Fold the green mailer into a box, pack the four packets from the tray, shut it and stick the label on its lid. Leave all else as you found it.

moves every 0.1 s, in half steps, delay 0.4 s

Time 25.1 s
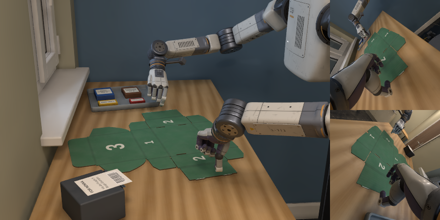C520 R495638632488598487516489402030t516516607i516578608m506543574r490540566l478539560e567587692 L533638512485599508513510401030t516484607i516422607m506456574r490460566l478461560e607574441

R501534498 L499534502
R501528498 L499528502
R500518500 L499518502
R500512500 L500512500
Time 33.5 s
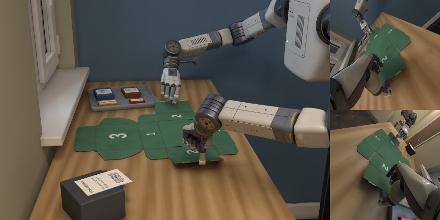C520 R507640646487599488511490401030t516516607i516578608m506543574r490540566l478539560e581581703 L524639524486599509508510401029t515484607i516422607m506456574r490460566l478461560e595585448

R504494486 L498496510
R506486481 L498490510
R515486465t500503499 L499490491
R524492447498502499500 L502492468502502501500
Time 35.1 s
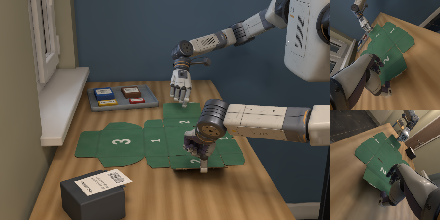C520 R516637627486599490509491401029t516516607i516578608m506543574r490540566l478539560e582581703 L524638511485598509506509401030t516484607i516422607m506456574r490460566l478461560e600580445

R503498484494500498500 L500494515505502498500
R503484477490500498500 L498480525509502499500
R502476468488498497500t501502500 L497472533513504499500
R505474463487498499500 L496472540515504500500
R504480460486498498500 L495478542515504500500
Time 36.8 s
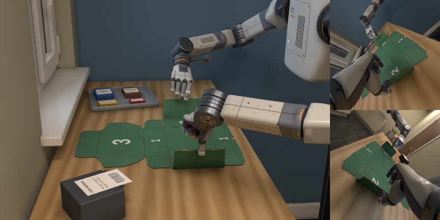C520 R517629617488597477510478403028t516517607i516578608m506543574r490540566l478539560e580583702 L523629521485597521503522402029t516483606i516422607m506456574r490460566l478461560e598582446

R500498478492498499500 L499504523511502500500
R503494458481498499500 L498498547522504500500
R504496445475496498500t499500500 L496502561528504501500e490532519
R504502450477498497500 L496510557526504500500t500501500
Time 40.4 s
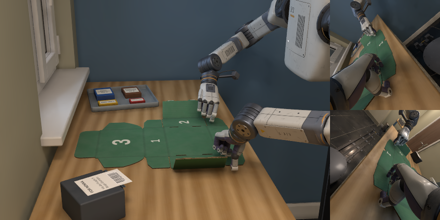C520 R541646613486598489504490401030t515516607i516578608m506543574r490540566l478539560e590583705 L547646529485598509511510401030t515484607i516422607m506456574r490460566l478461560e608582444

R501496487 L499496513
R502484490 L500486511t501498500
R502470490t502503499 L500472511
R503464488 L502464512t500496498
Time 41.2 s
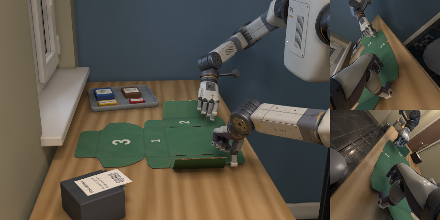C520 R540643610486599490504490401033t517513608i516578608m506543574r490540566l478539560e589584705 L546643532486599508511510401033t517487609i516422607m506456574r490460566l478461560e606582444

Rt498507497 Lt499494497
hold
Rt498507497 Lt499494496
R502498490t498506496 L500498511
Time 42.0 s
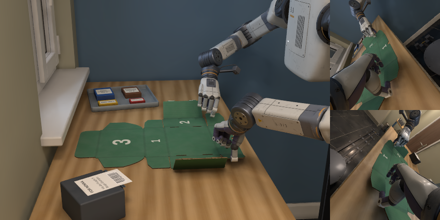C520 R541641610486599490504491401031t517515608i516578608m506543574r490540566l478539560e588583705 L547641532485599508511509401031t516485607i516422607m506456574r490460566l478461560e606581443

R509466423470496498500 L495466574532506502500
R506480418464496498500t502500499 L494480582536506502500t501500499
R507496422460494498500t502497501 L494496580539506506500t501503500
R508508434460494498500t502495501 L496510570540506504500t501505501
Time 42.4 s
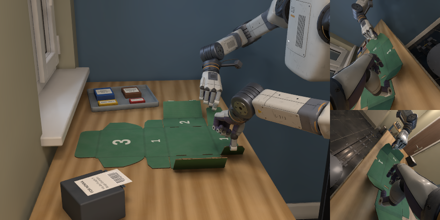C520 R542632604486598484504485401026t514520605i516578608m506543574r490540566l478539560e587582705 L547632537484598513510515402027t515481606i516422607m506456574r490460566l478461560e605580443

R508528451460494498500t502495502 L499530549542506505500t501506501
R505546467460496498500t502495501 L499546532541506506500t501505501
R503558484466496499500t501496501 L499556517534502506500t500504501
R500556494478498501500t500497500 L500556506522502505500t500504500
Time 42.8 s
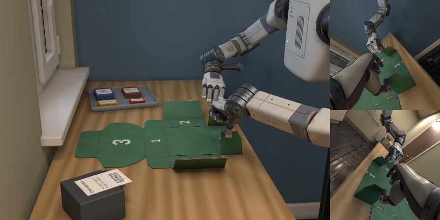C520 R543628589488592462507462408024t515522605i516578608m506543574r490540566l478539560e586590700 L546628553483592536505537407024t515478604i516422607m506456574r490460566l478461560e602588448

R500538500488500502500t500497500 L499540502510500502500t500503500
R500518500 L500520500504500502500
hold
hold
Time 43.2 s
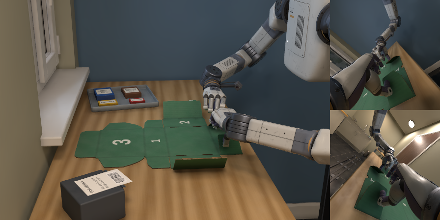C520 R544636582491580441509441420029t516517607i516578608m506543574r490540566l478539560e592601694 L546636559482580558502559419029t516483607i516422607m506456574r490460566l478461560e608599454

hold
R496484498511500500500t502503500i501495500 L497484501488500497500t502497500i500505501
R497462501524502499500t501504500 L496462498476498494500
R494452508532502501500i501495500e438434533 L495450491469496496500t501496499i500505500
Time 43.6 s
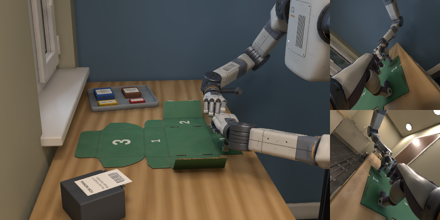C520 R544639582490578439510439421029t515517607i516578608m506543574r490540566l478539560e595604692 L546639559481578559501560420029t515483607i516422607m506456574r490460566l478461560e610602457

R497460518537504500500t500504500i500495500e445438527 L501462481465494496500t501496500i501505500
R498474530539506501500i500495500 L504474471463494495500t500497500i501505500e463446474
R497484538540506502500i500495500 L501484461461494494500i500505500
R489498547542504503500t501501500i501495500 L496498453458498495500t500498500i500505500
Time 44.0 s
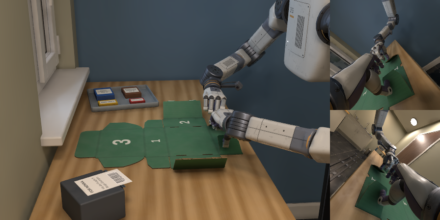C520 R544635583489584447509448415024t516520607i517573608m506543574r490540566l478539560e591600694 L545635559483585550503551414025t517481607i516426608m506456574r490460566l478461560e606598454

R483510549540500502500t501503500i501495500 L493510449458500495500t501497500i501505500
R482520547536498502500t501504500i501495500 L491520450463502495500t501496500i501505500
R484522537530498502500t500504500i500495500 L491522459471502496500t501496500i501505500
R489516521t500504500i500495500 L495516476484502497500t500496500i500505500
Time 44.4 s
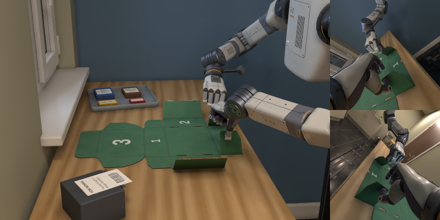C520 R543631590487595472506472404018t517523607i517567608m506543574r490540566l478539560e582590699 L546631551484595526507528404018t517477607i517432608m506456574r490460566l478461560e599588449

R494508508509500499500t500504500i500495500 L498506490492500499500t500496500i500505500
R499502502t500504500i501495500 Lt500496500i500505500
R502500501500500500500t500504500i501495500 Lt500496500i501505500
Rt500504499i500495499 Lt500496500i501506500
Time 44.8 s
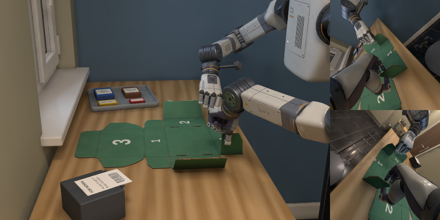C520 R540634599486599494507495400010t517527607i518561608m506543574r490540566l478539560e579587699 L544635542486599504507505400010t518473607i518439608m506456574r490460566l478461560e595585448

Rt500504499i500495499 Lt500496499i501505499
Rt500504500 Lt500496499
Rt500500499i500499499 Lt500496500
Rt501506496i501494496m500500498r500500498l501501498 Lt500498498i500504498m500500499r500500499
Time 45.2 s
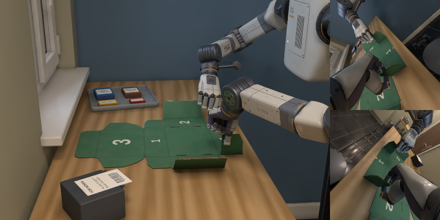C520 R540635600487599496507497400003t517532607i519556608m506543574r490540566l478539560e578587698 L544635541486599502507503400003t517468607i519444608m506456574r490460566l478461560e595585448

Rt502514492i503488492m500500497r500500497 Lt501490494i502511493m500500497r500500497l501499498
Rt503518489i504485489m500500497r500500497l501500497 Lt503483489i504516488
Rm500500497r500500497l501500498 L500502500t503482488i504517487m500500497r500500497l501500497
Rt503520488i504483488m500500497r500500497l500500498 Lt503480487i504518486m500500497r500500497l500500498
Rm500500497r500500497l500500498 Lm500500497r500500497l500500498
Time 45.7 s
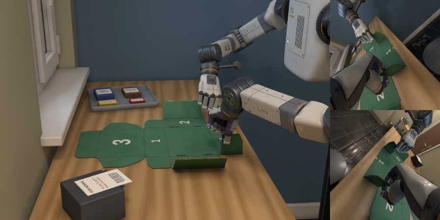C520 R540635600487599496507496400000t517535606i519552607m506543574r490540566l478539560e578587699 L544635541486599502507503400000t517464607i519448608m506456574r490460566l478461560e595585448

R498500499m500500497r500500497l500500498 Lm500500497r500500497l500500498
Rm500500497r500501497l500501498 Lm500500497r500500497l501499498
hold
Rm500500497r500501498l500501498 Lm500500497r500499497l500499498
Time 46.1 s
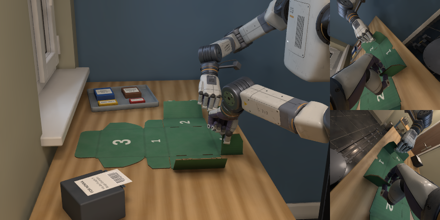C520 R540635600487599495507496400000t518536606i519550606m506544571r490540561l479540556e578587699 L544635541486599502507503400000t518464606i520450607m506456571r490460562l479460556e595585448

R486502498501500492500 L486502496499500491500
R467502497504502480500m500500497r500501499l500501498 L467502495502498479500m500500497l500500498
R452506495504502471500 L451506492501498472500
R446514494504502469500 L447514493502498470500m500499498r500499499l500499499
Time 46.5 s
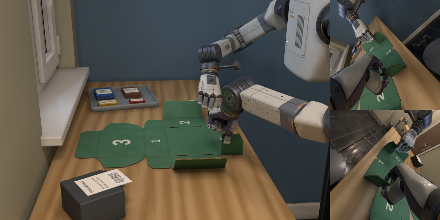C520 R540635599487599495507496400000t518537606i519550607m506544567r490541558l478540553e578587698 L544635541486599503507504400000t518463606i520450607m506456567r490460559l479459554e595585448

R450522496504502469500m500501499r499501499 L450524494500498470500
R453532498505502467500 L452532495501498468500
R460542498506502466500 L458542495500498465500t502480488r499498500
R465550500507502464500 L463548495500498463500
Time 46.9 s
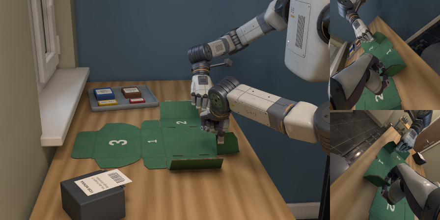C520 R534634599500600496506496400000t518536606i519550607m506544563r490542557l478542551e573588695 L538635541499600503508504400000t518463606i520450607m506455564r490459557l479459551e590586451

R478552501507500464500 L475552498499500461500
R489550500505500463500 L487550499500500463500
R498538499505500474500 L497538501500502474500
R503526499503500488500 L504526502
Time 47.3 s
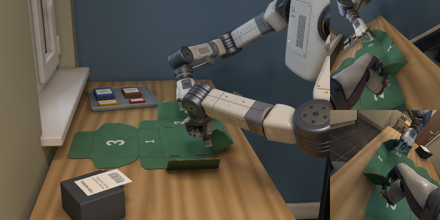C520 R526637598520598498504497400000t518536605i520550606m506545562r490542556l478542551e565591687 L531637540520598505510503401000t519464605i520450606m506454562r490458556l478458551e581589458

hold
hold
R505500498498500510500t499514492i502489493 L504500502500500511500t500486492i502511492
R506490496498500521500t500503499i501497499m500500501 L506490500498498521500t500496498i501503498m500500501
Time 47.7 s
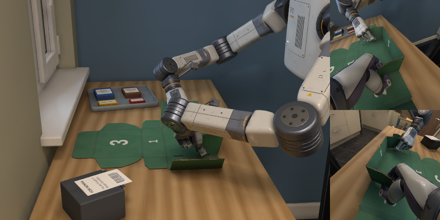C520 R524643599541591501503500400000t521536606i520549606m506546562r490542556l478542551e559594678 L528643540541591505510501400000t520465606i520451606m506453562r490457556l478458551e573593466

R506480496497500527500t500498500i500501500 L505480498497498527500t500502500i500499500
R505476498496498529500t500496501i499504500 L505476498499500528500t500504500i500497500
R509474499495498526500t500494500i499508500m500499501r500500501l500500501 L509474499499500528500t500506501i499493500m500501501r500500501l500500501
R515476500495500526500t497484500i497520500m500497504r500500503l500499504 L514476502500500526500t497516501i496476501m500502505r500502503l501502503
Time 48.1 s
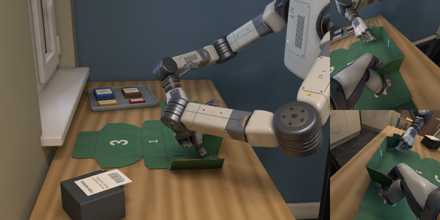C520 R524643598538592501503499400000t521535606i520549606m506546562r490542556l478542551e559594678 L528643540538592505509501400000t520465606i520451606m506453562r490457556l478458551e573593466

R519476501497500527500t496484503i497521501m500499504r500499503l500499503 L521476502500500526500t495518504i496476501m500502507r500501503l500501503
R521474502498500525500t496490501i497518500m500498508r500498506l501498505 L521474502500502526500t496511501i497482500m500502507r500503504l501502505
R506466502496498520500t498496499i499509500m500499507r500500504l500500503 L507464499500502522500t498503499i499493500m500500505r501503504l500501503
R487458505496498516500r500500504l500500503 L488458493502502516500t499499498m500500504r500502504l500500503
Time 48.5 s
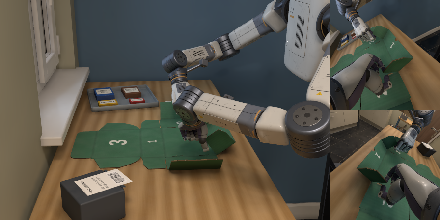C520 R525639598521598499504498400007t521529606i519556607m506546563r490542557l478542551e562592683 L529639540521598504510502401007t521471607i520445607m506454563r490457557l478458552e578590460

R460456507493496517500m500500503l501500502e490476509 L463456484502502516500t500499499r500500502l500500502
R441462510493496517500r500500502l501500501 L443464480504504517500r500500502
R420478510494496515500r500500502l501500501 L421478475505506515500m500500501r500499501l501500501
R405494510495496511500l500499501 L406494476504506510500r500499501l501500501e461496520
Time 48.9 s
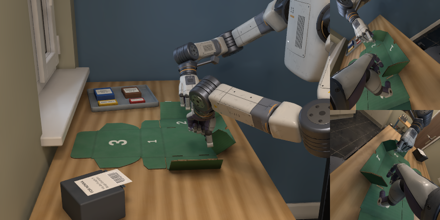C520 R527633598505600497505497400029t517516607i516577607m506543572r490541563l478540557e567590689 L531633540505600504509503400031t516485608i516422607m506456572r490461562l478461557e583587455

R392506509495496507500r500499501 L396504473503504508500r500499501
R389510510495496507500 L392510472503504508500
R391514512495496507500 L396514469502504510500r500500501
R400518516496496509500 L404520466502504510500
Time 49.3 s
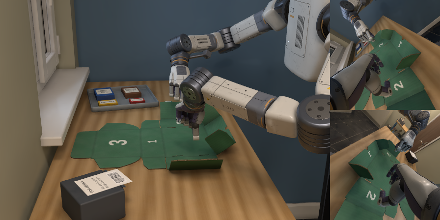C520 R514626600495600493508494401029t517516607i516578607m506543574r490541565l479540559e564586690 L519626536495600506505507400030t516484607i516422608m506456574r490461565l479460559e581585455

R427538523497496507500 L433536463503502508500
R460554529498496506500 L465556464502502505500
R486558527498498504500 L492556473
R499542519 L501544483
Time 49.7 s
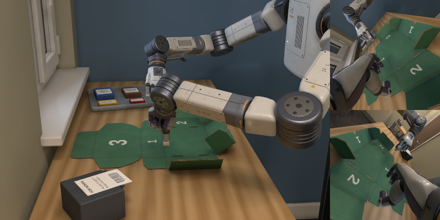C520 R495628602492599490511491401029t516516607i516578607m506543574r490540566l478539559e556587681 L500628531491599509502509400030t516484607i516422608m506456574r490460566l479460559e572586462

R501524509 L501522492499500502500
hold
hold
hold
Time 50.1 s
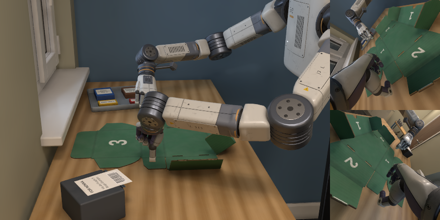C520 R485638607488599488514489402029t516516607i516578607m506543574r490540566l478539559e554590676 L491638525487599511500511401030t516484607i516422608m506456574r490460566l479460559e569588466

hold
hold
R498520499 L496520500
R495538496 L494538500
R496544494 L493546501
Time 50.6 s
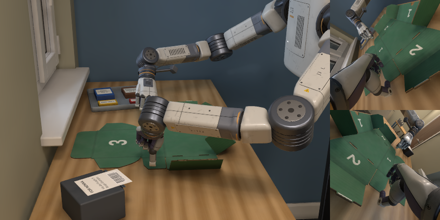C520 R485640608488598488514489402029t516516607i516578607m506543574r490540566l478539559e555591676 L491640524487599510500510401030t516484607i516422608m506456574r490460566l479460559e569589467

R497532497 L496532500
R501518498 L499518502
R502508496 L502508505
R502506490t500499500 L500508511
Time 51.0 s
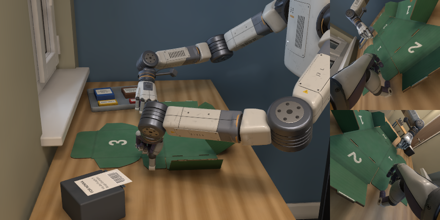C520 R485643608488598488514489402029t516516607i516578607m506543574r490540566l478539559e555592675 L491643524487599510500510401030t516484607i516422608m506456574r490460566l479460559e569591468

R501506483 L497508516
R501506481 L499508519
R501504483 L499506517
R502496486 L500496515
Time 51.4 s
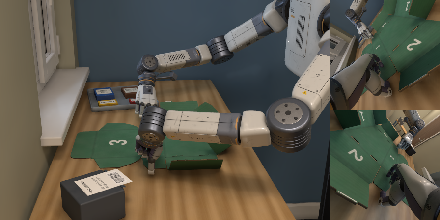C520 R484646607487598488514490401029t516516607i516578607m506543574r490540566l478539559e554593673 L490646524486599510500510400030t515484607i516422608m506456574r490460566l479460559e569592469

R501484487498500499500t500502500e496490505 L501486513e498490495
R501472487t500503499 L499472513
R501462487t499504498 L501464513t499496498
R505472489t498505498 L502472512
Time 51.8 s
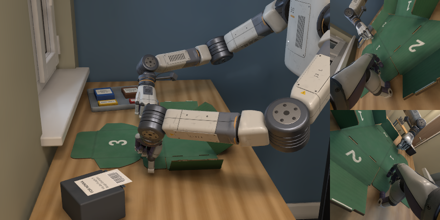C520 R484646605487599489513490401032t516514607i516578607m506543574r490540566l478539559e554593672 L490646526486599509500509400032t516486608i516422608m506456574r490460566l479460559e568592470

R502486490t498506497 L502486512t498495497
Lt498495497
Lt498495497
Rt498505497 Lt498495497
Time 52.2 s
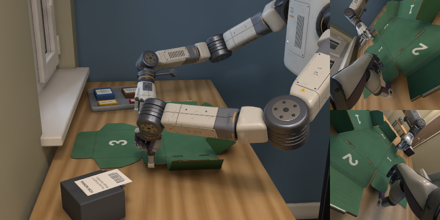C520 R484641604487599488513490401033t517513608i516578607m506543574r490540566l478539559e553591674 L490641527486599509500510400033t517487608i516422608m506456574r490460566l479460559e568590469

Rt498505497 Lt498495497
Rt498505497 Lt498495497
Rt498505497
hold
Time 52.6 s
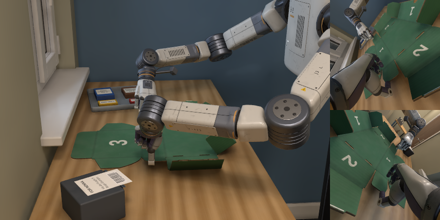C520 R484640605487599489513490401031t517515608i516578607m506543574r490540566l478539559e553591674 L490640527486599509501510400031t517485607i516422608m506456574r490460566l479460559e568589468

R511492485 L507494520
R522478483496498498500t498504498 L517478531504502500500
R527460468488498497500 L518460549513504501500
R523448447480496496500 L514448565522504500500
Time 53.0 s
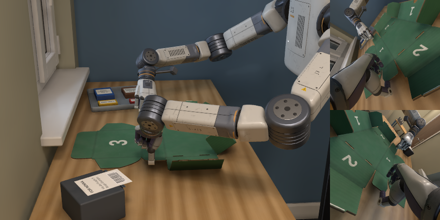C520 R484640605487599489513490401029t516516607i516578607m506543574r490540566l478539559e553591674 L490640527486599509501509400030t516484607i516422608m506456574r490460566l479460559e568589468

R517454425472494495500 L503454580529506499500
R511470413466494494500t502501499 L497472590533506499500t503499499
R507488416462494493500t503498500 L495490585539506499500
R507506427459494494500 L497506575541506500500t503503501
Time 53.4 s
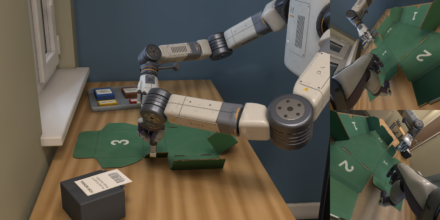C520 R487635603487598486513488402028t514517606i516578607m506543574r490540566l478539559e554590676 L492636529486598512500512401029t514483606i516422608m506456574r490460566l479460559e569589467

R506526444459494494500t503496501 L498526556543506501500t503504501
R506546461457494493500t502495501 L499546539543506501500t503505501
R503558477463496495500t501496501 L500560522537504500500
R502560490475496498500t501497501 L500560511526504500500t501503500
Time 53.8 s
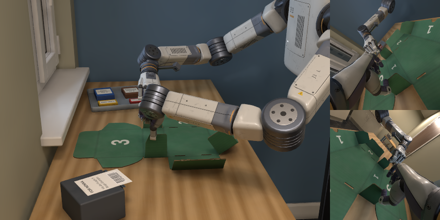C520 R489627586491593463516465408025t514521605i516578607m506543574r490540566l478539559e553594671 L492628548487593535496535406025t514479605i516422608m506456574r490460566l479460559e567593472

R501544498487498499500t500497500 L500544504513502501500t500503500
R500524500t500498500 L502524501t499502500
R500510500 Lt499502500
Rt500498500
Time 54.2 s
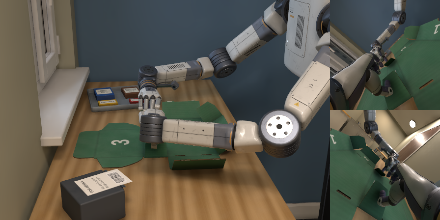C520 R490634579496582442518444419029t517517607i516578607m506543574r490540566l478539559e556603661 L492634555488582557493556418029t517483607i516422608m506456574r490460566l479460559e568602482

Lt500503500
hold
Lt500504500
R496504500501500498500t501503499i500495500e498496506 L496504500500500500500t501498500i501505500e495494496
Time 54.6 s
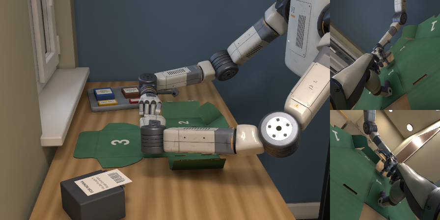C520 R490639578496578438518439423029t516516607i516578607m506543574r490540566l478539559e557605657 L492639555488578561492560421029t516483607i516422608m506456574r490460566l479460559e569605486

R492482499511502500500t501504499e490482518 L493484497490498498500t501497499
R489462500521504502500t501504500i501495501e483470530 L490464493479496498500t500496499i500505500
R492452503531504504500t500504500i500496501 L492454488470496498500t500496500i500503500
R496462514534504506500t500503500i500495500 L497462481465496500500t500497500i500502500
R497474527537504505500t500503500i500495500 L501474472463496500500t500499500i500501500
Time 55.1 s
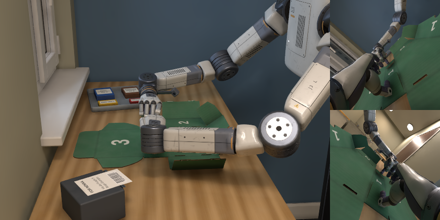C520 R490639578496579439518440422028t516517607i516576607m506543574r490540566l478539559e557605658 L492639555488579560492560420028t516483607i516423608m506456574r490460566l479460559e569604485

R493486536538506503500i501495500 L500482463461494499500t500497499i501505498m500500499r500500499
R490496544536506496500t501503500i501495500 L505486458467492497500t501490497i502512496m500500497r500500497l500500497
R490506544534506486500t501503500i501495500 L508482460473492497500t501487496i502513495
R490512544532506481500t501504500i501495500 L516480461477492499500t500503501i499495502m500500502r500500501l500501501
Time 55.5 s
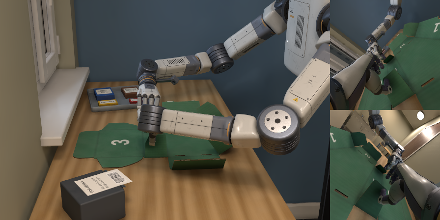C520 R489632580493589454517456412020t516522606i517570608m506543574r490540566l478539559e553599664 L491633553487588545495545411021t517478606i517429608m506456574r490460566l479460559e566598478

R492516540533506479500t500504500i500495500 L518482467478490500500m500500502l500500502
R492514529527506483500t500504500i500495500 L524488480481488499500m500500502l500500502
R494508515521504487500t500504500i500495500 L530494502483484499500t500503501
R498504506512502492500t500504500i500495500 L547498533485478500500
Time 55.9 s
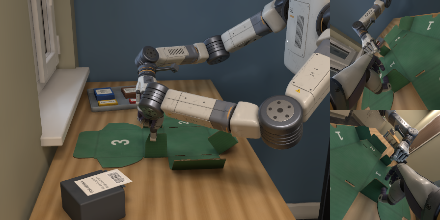C520 R487631588494597477513478403013t517525607i518564608m506543574r490540566l478539559e550591668 L491630545486596523500523403006t517469604i519439604m506456571r490460563l479460557e566590472

Rt500504500i500495500 L564502560487472501500
Rt500504499i501495499 L574504581487468501500
Rt500504499 L575510590488468502500
Rt500502500 L566530591492474503500
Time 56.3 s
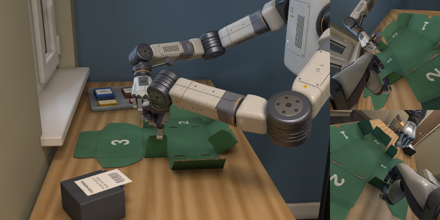C520 R486634595506600495507495400005t517530607i518558608m506543574r490540566l478539559e545587666 L496627540485599509508510401019t517477606i517430608m506456574r490460566l479461559e568586466

Rt501504497i501496497m500501499r500500499 L557554585496480505500
Rt502511493i502490493m500500497r500500497l501501498 L543576568498484504500
Rt502517489i503484488m500500497 L530580547498486504500
Rt502515491i503486490m500500497r500500497l501501497 L515572526
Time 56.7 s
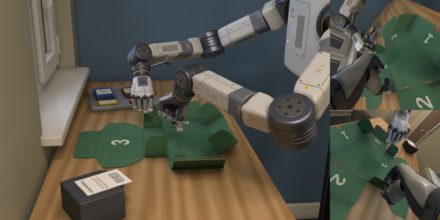C520 R486634595507600497507497400000t517535606i519552608m506543574r490540566l478539559e545586665 L509628553484599496527501404019t517477606i517430608m506456574r490460566l479461559e569588466

Rt501512493i502489493m500500497r500500497 L507556509499496502500
Rm500500497l501500498 L499544502
Rm500500497r500500497l500500498 L501538498
Rt501510494i502491493m500500497l500500498 L503536497
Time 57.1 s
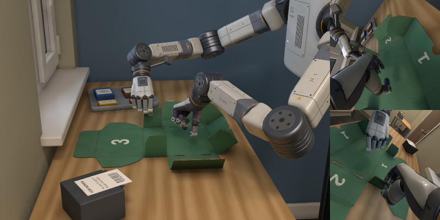C520 R486634595507600497507497400000t518536605i520551607m506544573r490540564l479540558e545586665 L517638565482598493537500407019t517477606i517430608m506456574r490460566l479461559e571599474

Rt501507496i501494495m500500497r500501497l500500498
Rm500500497l500501498 Lt500499501i500501501
Rm500500497r500501498l500501498 Lt501495501i501505501m500500497r500499498l500500498
Ri500492495r500501498 Lt501491499i501508499r500500497l501500497
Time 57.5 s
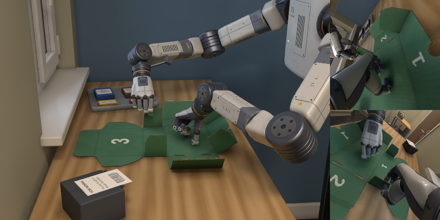C520 R487634595507600497507497400000t518536606i520550607m506544569r490540561l479540555e545586665 L518647568481598492540501408018t517477605i517431606m506456574r490460566l479461559e573602476

Rt500509495i500490494m500501498r500501499l500501499 L503532497m500500497r500500497
Rt501512493i501489492r500501499 Lm500500497r500500497l501499498
Rt501510494i501490493r499502499 Lt501499502i500503502m500500497r500500497l500500498
Rt501506497i501493496l500500499 Lt501502503i499500503m500500497r500500497l500500498
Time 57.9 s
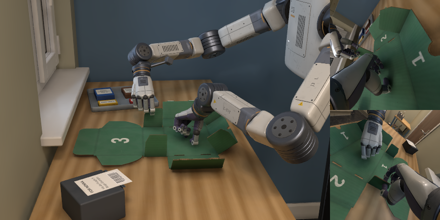C520 R487634595507600497507497400000t518536605i521551607m506544564r490541557l478541552e545586665 L518647568480598493540501409017t516475604i517431605m506456573r490460565l479461559e573602476

R496502498 Lt501503503i499499503m500500497r500500497l500500498
R496502498 Lt501505503i499498503m501500497r500499498l500499498
Rt501510496i501490494l501500500 Lm500500499r499498499l500499499
Rt501512494i501488492 Lt501506504i499497504m500500502r499499501l500500501
